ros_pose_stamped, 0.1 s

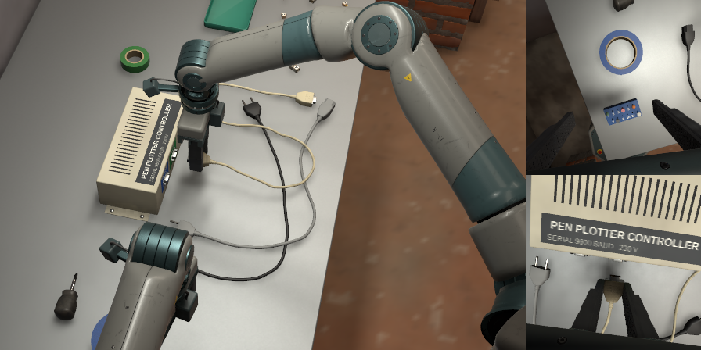R 701 -438 932, 0 0 -100, 17 -99 0, 30. L 567 -17 1054, 0 0 -100, 0 -100 0, 128. Camera 285 491 2291, 17 -56 -81, -93 -36 5
right_pose: {position: {x: 0.7012, y: -0.4385, z: 0.9324}, orientation: {x: -0.996, y: -0.086, z: -0.001, w: 0.001}}
right_gripper: {position: 0.0298}
left_pose: {position: {x: 0.5665, y: -0.0172, z: 1.0537}, orientation: {x: -1.000, y: 0.000, z: 0.001, w: 0.001}}
left_gripper: {position: 0.1280}

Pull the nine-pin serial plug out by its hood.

right_pose: {position: {x: 0.7008, y: -0.4387, z: 0.9311}, orientation: {x: -0.996, y: -0.086, z: -0.001, w: 0.001}}
right_gripper: {position: 0.0180}
left_pose: {position: {x: 0.5687, y: -0.0164, z: 1.0527}, orientation: {x: -1.000, y: -0.001, z: 0.001, w: 0.001}}
